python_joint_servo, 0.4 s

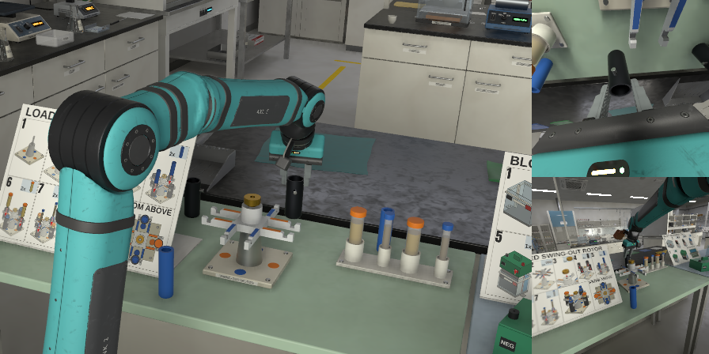R joints 33 5 97 13 55 -29, 697 -368 956, 43 -6 -90, 16 99 0, 37. Camera -808 -220 1570, 92 -5 -38, -3 -100 6
arm.servo_j([0.580, 0.086, 1.691, 0.224, 0.959, -0.515])
arm.gripper.move(0.037)

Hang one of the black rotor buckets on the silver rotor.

arm.servo_j([0.647, -0.062, 1.751, 0.154, 1.020, -0.361])
arm.gripper.move(0.027)
